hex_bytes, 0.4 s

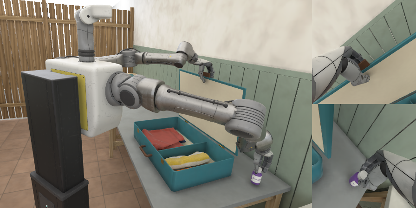R 543 596 869, -2 100 -2, 77 3 64, 24, tips 15 27 134, 25 67 136, 6 68 136, -11 61 131. L 316 212 1197, 27 95 12, -88 30 -36, 26, tips 15 -29 134, 25 -72 135, 7 -72 135, -11 -72 132. Base. Camera 685, 1 30 95, 100 -5 0

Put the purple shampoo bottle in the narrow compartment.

8007395A27E780880DE8D8068267F37F97EB7F1800800800800800800800800800800800800BF2800800800800800800800800800800800800800800800
